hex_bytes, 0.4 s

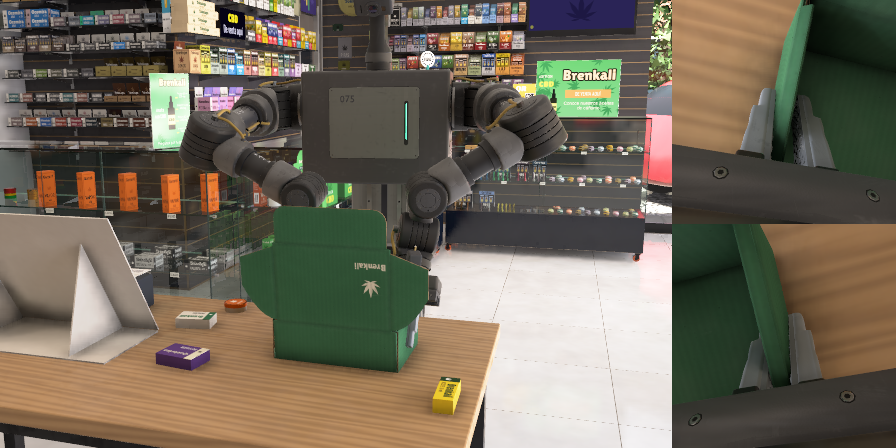R -95 469 1347, -15 90 -41, -94 0 35, 10. L 118 454 1269, -17 86 -48, -95 -1 32, 16. Base. Camera 494, 0 18 98, 100 1 0

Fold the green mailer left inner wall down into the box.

800800800800800800EBF7FA7FB81B800800800EA2800800800
